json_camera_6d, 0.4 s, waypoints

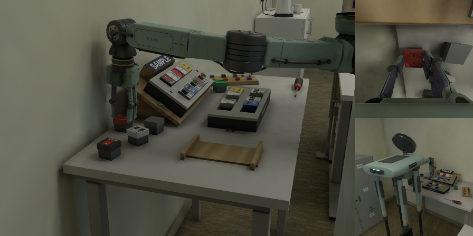R -164 -15 1215, -5 93 37, 93 18 -33, 44. Base. Camera 464, -1 -94 -35
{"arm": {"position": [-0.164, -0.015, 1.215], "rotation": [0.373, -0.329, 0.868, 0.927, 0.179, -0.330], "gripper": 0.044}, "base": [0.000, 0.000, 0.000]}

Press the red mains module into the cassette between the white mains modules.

{"arm": {"position": [-0.137, -0.143, 1.181], "rotation": [0.368, -0.324, 0.872, 0.929, 0.172, -0.328], "gripper": 0.033}, "base": [0.000, 0.000, 0.000]}
